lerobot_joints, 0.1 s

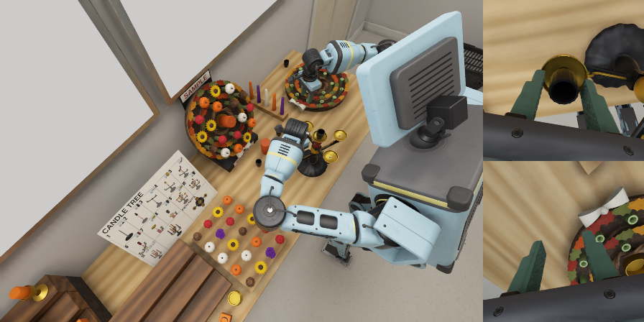R joints 116 34 -82 85 -91 97 -13, 570 -194 177, -1 1 -100, 90 -44 -1, 44. L joints 120 34 -88 112 -85 93 -127, 445 122 173, 0 0 -100, -42 -91 0, 43. Torso joints 412. Base. Camera 229 580 1113, 36 -30 -88, -78 -62 -11
{"right_j1.pos": 115.5, "right_j2.pos": 33.8, "right_j3.pos": -82.2, "right_j4.pos": 84.7, "right_j5.pos": -90.7, "right_j6.pos": 97.4, "right_j7.pos": -13.3, "right_grip.pos": 40, "left_j1.pos": 120.2, "left_j2.pos": 34.5, "left_j3.pos": -88.4, "left_j4.pos": 112.3, "left_j5.pos": -85.2, "left_j6.pos": 92.6, "left_j7.pos": -126.6, "left_grip.pos": 39, "t1.pos": 412.5, "forward.pos": 0.0, "left.pos": 0.0, "turn_left.pos": 0.0}

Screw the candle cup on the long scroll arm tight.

{"right_j1.pos": 115.6, "right_j2.pos": 33.8, "right_j3.pos": -82.2, "right_j4.pos": 84.7, "right_j5.pos": -90.7, "right_j6.pos": 97.4, "right_j7.pos": -13.3, "right_grip.pos": 40, "left_j1.pos": 120.3, "left_j2.pos": 34.5, "left_j3.pos": -88.5, "left_j4.pos": 112.3, "left_j5.pos": -85.1, "left_j6.pos": 92.4, "left_j7.pos": -99.8, "left_grip.pos": 39, "t1.pos": 412.4, "forward.pos": 0.0, "left.pos": 0.1, "turn_left.pos": 0.0}
